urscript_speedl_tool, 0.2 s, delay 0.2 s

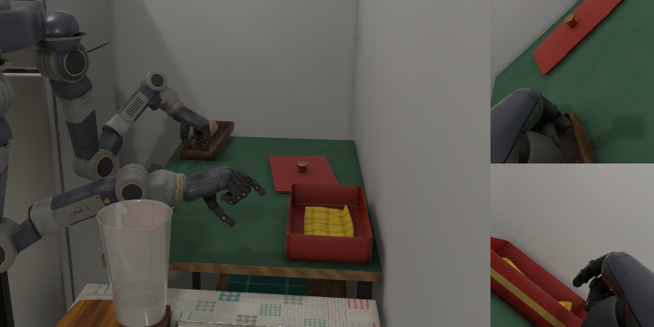R 0 503 1194, 71 70 10, 69 -71 11, 51, tips 15 2 125, 15 92 125, 6 44 74, -10 40 66, -21 39 60. L -139 566 1756, 9 100 -1, -99 9 15, 13, tips 15 -27 124, 15 -67 126, 7 -44 74, -10 -40 66, -21 -39 60. Base. Camera 590, 0 32 95, 100 0 0

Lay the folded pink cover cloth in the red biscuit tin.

speedl(in_tool([0.000, 0.000, 0.000, 0.00, 0.00, 0.00]), a=5) # right
rq_move(119) # right
set_thumb([0.000, 0.000, 0.000]) # right
set_index([0.000, 0.000, 0.000]) # right
set_middle([0.000, 0.000, 0.000]) # right
set_ring([0.000, 0.000, 0.000]) # right
set_little([0.000, 0.000, 0.000]) # right
speedl(in_tool([0.138, -0.002, 0.000, 0.00, 0.00, -0.05]), a=5) # left
rq_move(219) # left
set_thumb([0.000, 0.000, 0.000]) # left
set_index([0.000, 0.000, 0.000]) # left
set_middle([0.000, 0.000, 0.000]) # left
set_ring([0.000, 0.000, 0.000]) # left
set_little([0.000, 0.000, 0.000]) # left
set_base([0.000, 0.000, 0.00])
